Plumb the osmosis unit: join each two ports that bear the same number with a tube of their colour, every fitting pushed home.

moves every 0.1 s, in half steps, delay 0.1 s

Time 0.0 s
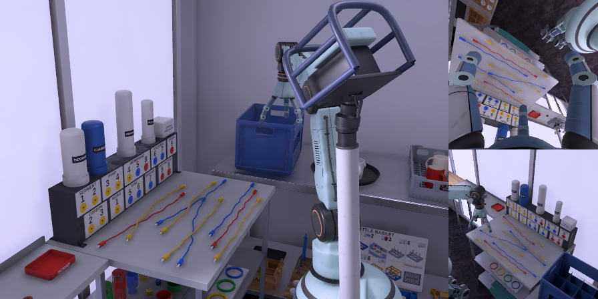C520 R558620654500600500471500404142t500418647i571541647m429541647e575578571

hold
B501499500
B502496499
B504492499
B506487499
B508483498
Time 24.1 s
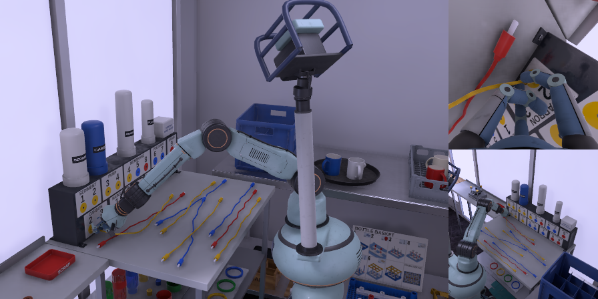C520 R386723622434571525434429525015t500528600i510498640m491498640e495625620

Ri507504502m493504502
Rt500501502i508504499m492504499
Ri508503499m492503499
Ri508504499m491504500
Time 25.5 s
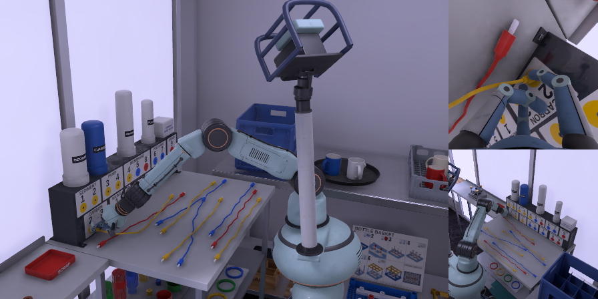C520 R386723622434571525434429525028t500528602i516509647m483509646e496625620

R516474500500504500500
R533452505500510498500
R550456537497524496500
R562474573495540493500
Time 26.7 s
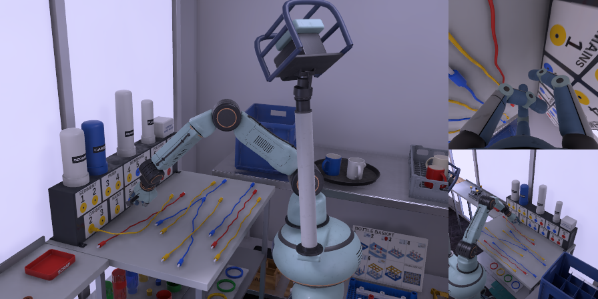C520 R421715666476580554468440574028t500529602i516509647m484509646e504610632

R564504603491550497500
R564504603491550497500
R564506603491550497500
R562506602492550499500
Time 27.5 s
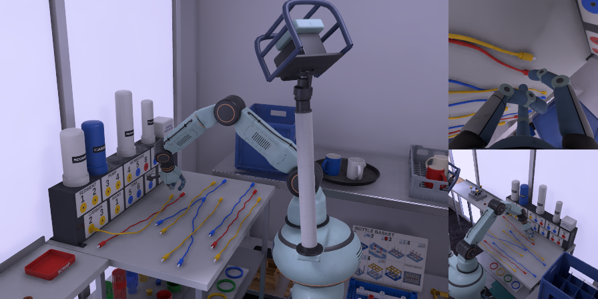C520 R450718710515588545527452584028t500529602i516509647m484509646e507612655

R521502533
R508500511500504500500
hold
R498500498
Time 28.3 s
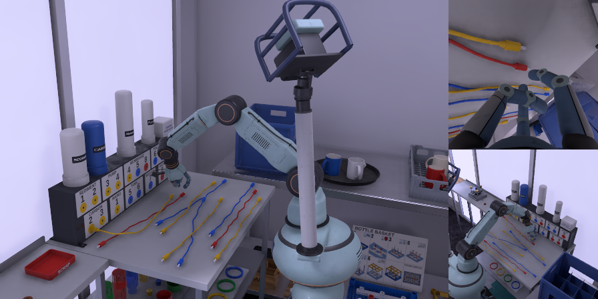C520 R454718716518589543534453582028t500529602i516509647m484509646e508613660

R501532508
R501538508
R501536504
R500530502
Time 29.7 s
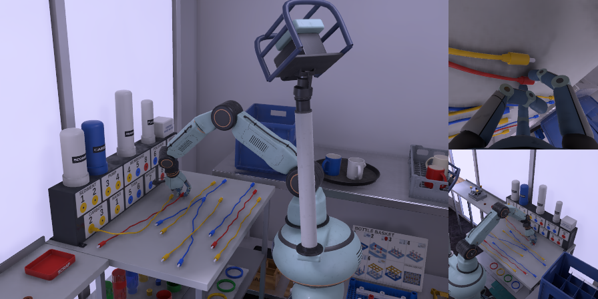C520 R455728717518589543534453582026t500529602i515509647m485509647e505618662

Ri479489487m521489487
Ri480494488m520493488
Ri480496489m520495489
Rm519497490
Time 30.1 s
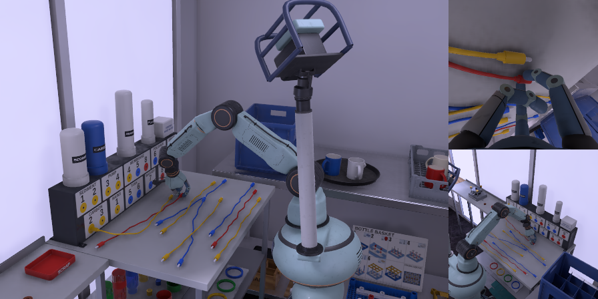C520 R455728717518588543534453582019t500529602i512501645m488501645e505618662

hold
hold
R500498500
R500490502
R499476508500498500500
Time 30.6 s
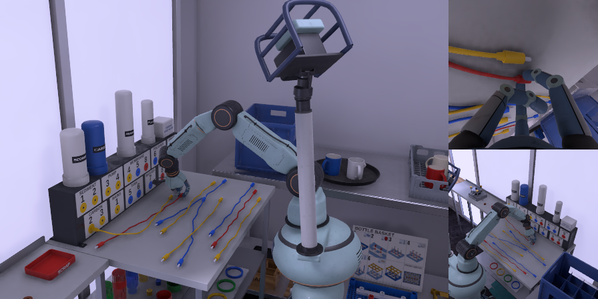C520 R455728717518588543534453582019t500529602i512501645m488501645e505618662

R498462516500492498500
R498462529499474496500
R498468541499454496500
R498478551499442494500
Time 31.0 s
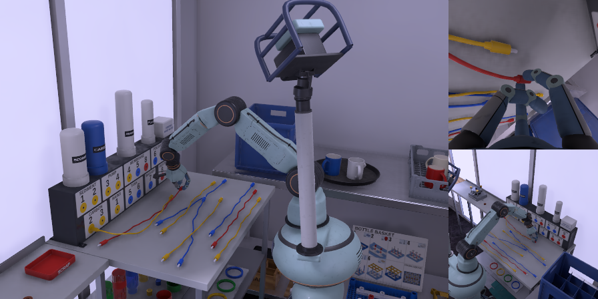C520 R454720722513588545521453586019t500529602i512501645m488501645e508614662

R497484559499438492500
R495490561501436494500
R495494561501436494500
R497496561503436493500
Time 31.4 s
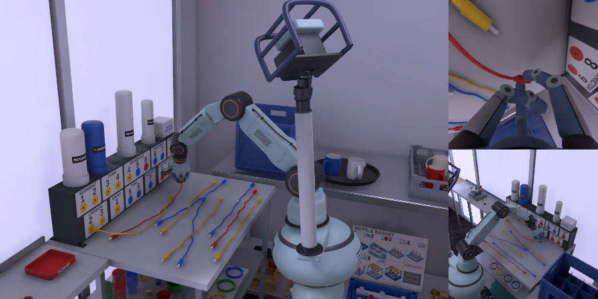C520 R453717735495588547477453585019t500529602i512501645m488501645e514610667

R495498561503436493500
R493498562503436493500
R493500562503436495500
R491502560506436497500
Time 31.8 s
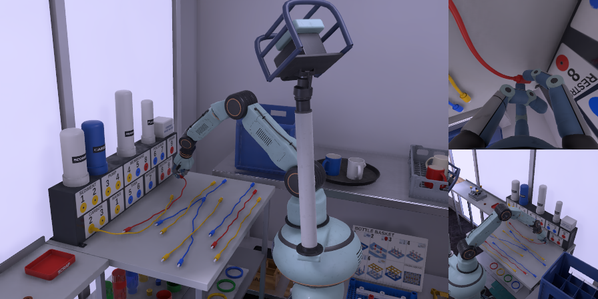C520 R451717748478588542438454564019t500529602i512501645m488501645e518611674

R488504556506438497500
R484508553506446497500
R481512547504458497500
R480514542502474500500
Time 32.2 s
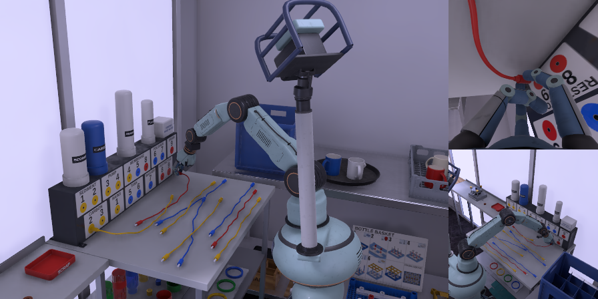C520 R448718761464587533417454531019t500529602i512501645m488501645e521617684

R481512535502488500500
R487508520
hold
hold
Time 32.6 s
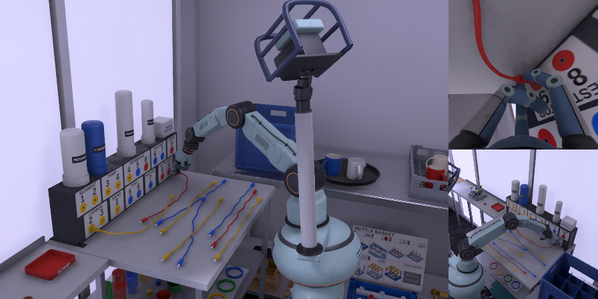C520 R445720767462587531414454524019t500529602i512501645m488501645e519625689

hold
R500500500
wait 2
R495500505500500502500
R491500509501500504500
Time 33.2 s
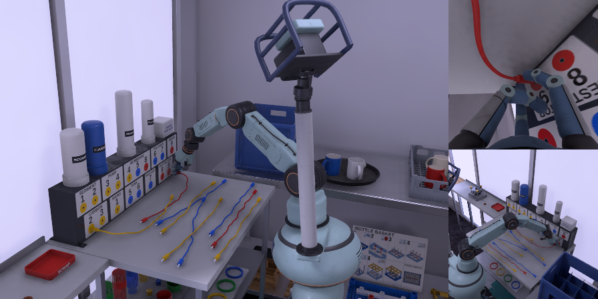C520 R445720767462587531414454524019t500529602i512501645m488501645e519625689

R490502512501500504500
R489502510503500504500
R491504509
R493504509
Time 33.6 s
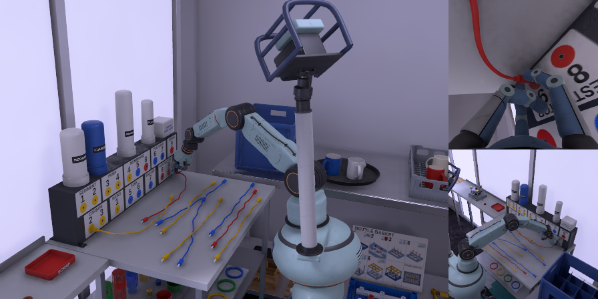C520 R443720769459586532416451523019t500529602i512501645m488501645e519627690

R493504509
R491502507
R492502503
R494500501
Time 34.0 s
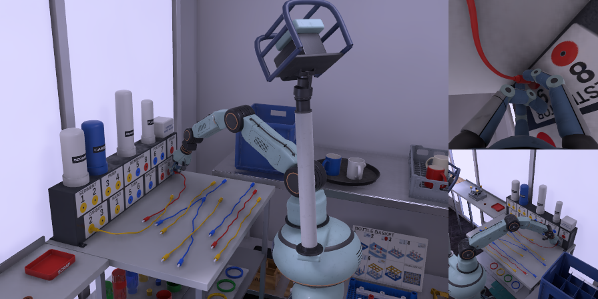C520 R441721771459586532416451523019t500529602i512501645m488501645e518630691

hold
hold
R498500502
hold
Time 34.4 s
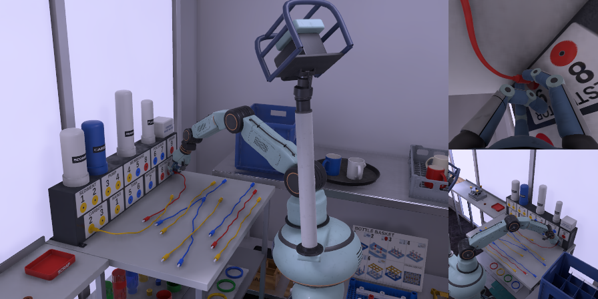C520 R441721771459586532416451523019t500529602i512500645m488499645e518630692

hold
R491500505496500503500
R485498508492500503500
R485500508485500506500
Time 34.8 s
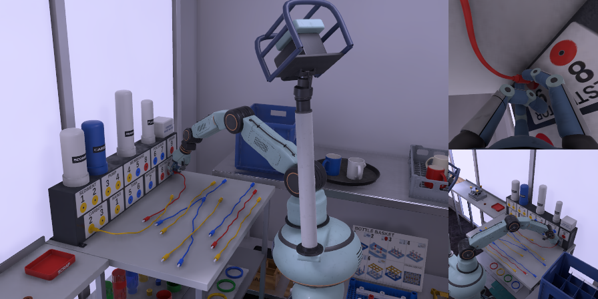C520 R440721771459586531416451524019t500529602i512499644m488498644e518631692

R489502508479500509500
R493502507475500510500
R495502507477498510500
R492502503494498503500
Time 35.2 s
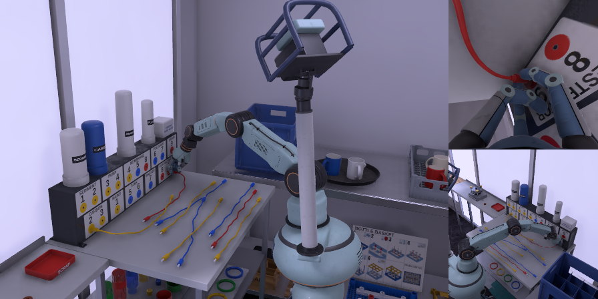C520 R439721772454587519419451531020t500529602i512495643m488496643e519638696

R492502499514500496500
R491500497523500492500
R493500497525500490500
R495502497525500490500
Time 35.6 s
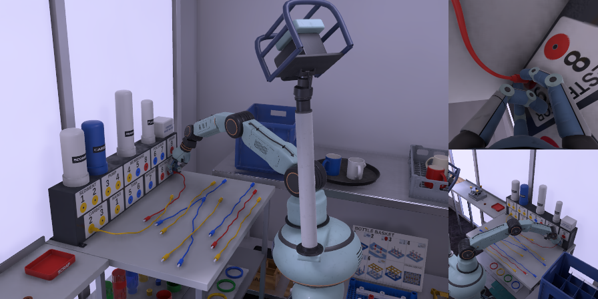C520 R438721772455587523418450528020t500529602i512495643m488496643e518636695

R495502497523500492500
R496502501504500499500
R497500505483500507500
R497502507473500510500
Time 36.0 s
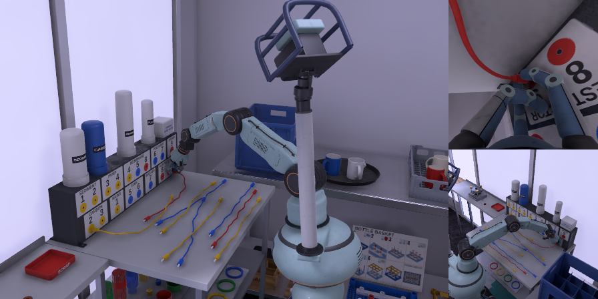C520 R438721772459585533416451522020t500529602i512496643m488496644e517633692

R497500507473500510500
R496500503483500507500
hold
hold
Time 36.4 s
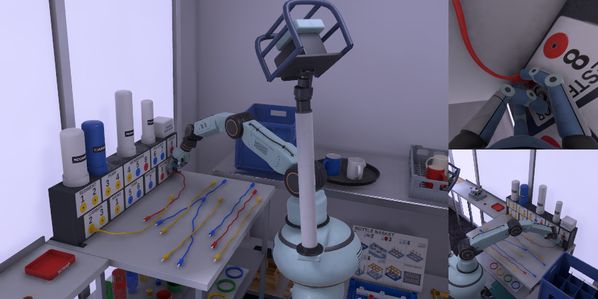C520 R439721772454587518419451531020t500529602i512496643m488496644e519638697

hold
hold
Ri500503499m499503499
Ri510506499m490506499
hold
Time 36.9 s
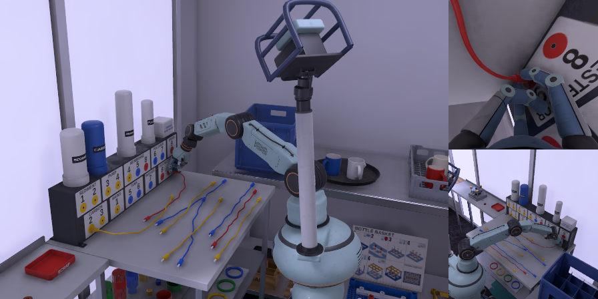C520 R438721772454587518419450531021t500529602i513496643m487497643e519638697

Ri510506498m490506498
Ri510509501m491509501
Ri504509503m497509503
Ri500508504m500507504
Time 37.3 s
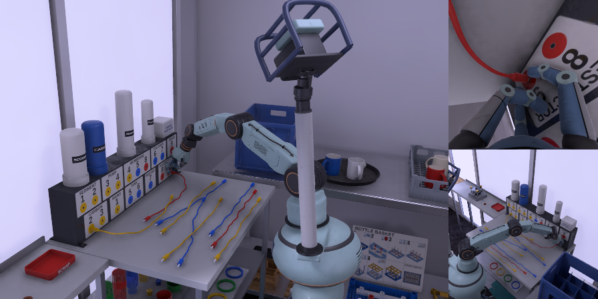C520 R438721772454587518419450531036t500529602i524505642m476505642e519639697

Ri495508504m504507504
Ri490510503m508509503
Ri487512503m510511503
Ri489513502m509512502
